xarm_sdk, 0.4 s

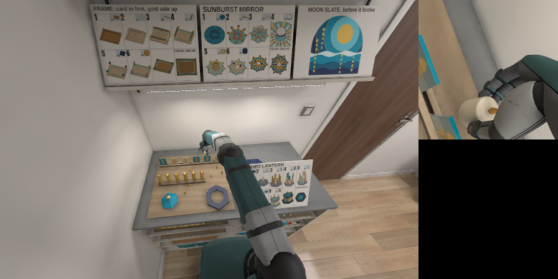R 750 205 900, -11 -24 -97, 83 51 -22, 31, tips 15 24 124, 24 70 125, 6 70 125. Base. Camera 23 174 1706, 74 1 -68, 1 -100 0
arm.set_servo_cartesian([750.2, 204.8, 899.9, -167.0, 7.9, 123.3])
arm.set_gripper_position(274)
arm.move_thumb(15.4, 24.3, 124.2)
arm.move_index(23.6, 70.2, 125.4)
arm.move_middle(5.8, 70.4, 125.1)
base.move(0.0, 0.0, 0.0)

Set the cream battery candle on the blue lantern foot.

arm.set_servo_cartesian([734.9, 144.1, 969.3, -167.1, 7.9, 118.6])
arm.set_gripper_position(146)
arm.move_thumb(15.3, 36.1, 121.2)
arm.move_index(22.8, 61.8, 123.6)
arm.move_middle(5.9, 64.0, 123.3)
